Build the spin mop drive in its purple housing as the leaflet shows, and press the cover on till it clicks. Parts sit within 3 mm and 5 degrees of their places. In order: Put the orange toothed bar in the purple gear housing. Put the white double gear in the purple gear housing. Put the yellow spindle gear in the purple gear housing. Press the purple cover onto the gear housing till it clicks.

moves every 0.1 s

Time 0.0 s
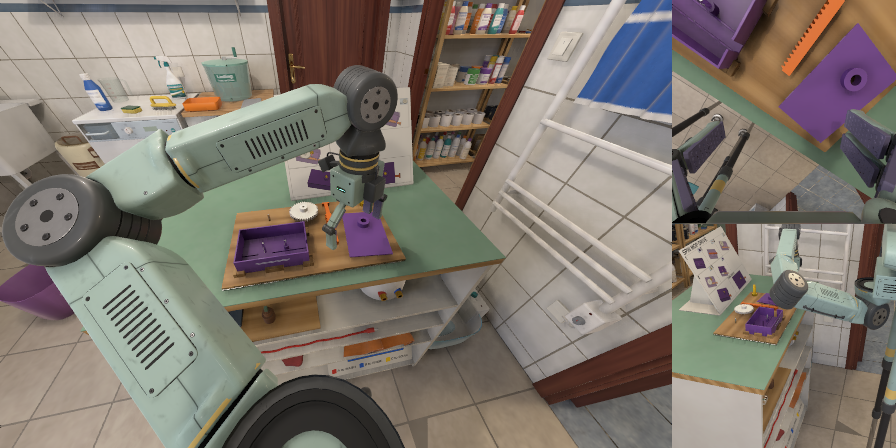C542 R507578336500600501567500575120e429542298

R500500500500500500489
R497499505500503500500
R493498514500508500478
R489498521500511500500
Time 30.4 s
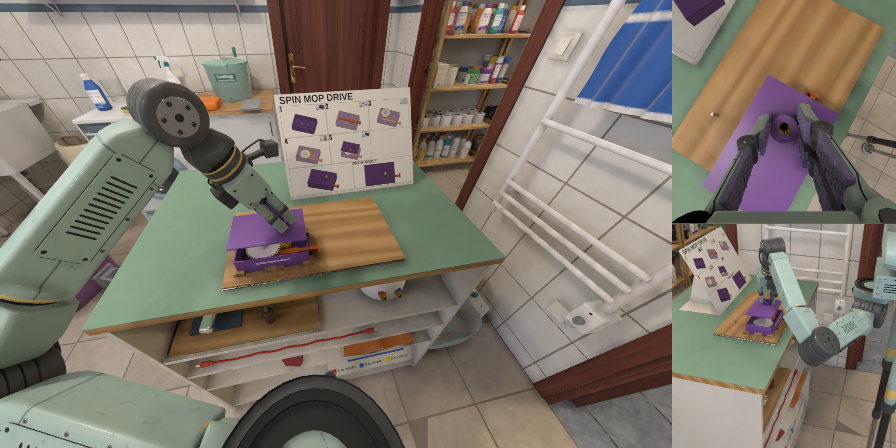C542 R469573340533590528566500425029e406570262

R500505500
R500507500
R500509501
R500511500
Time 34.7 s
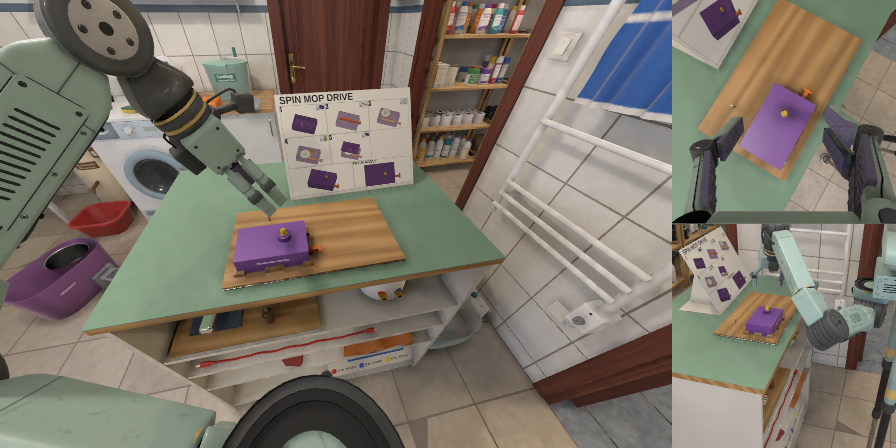C542 R464555336532590529566501425088e408555257

done
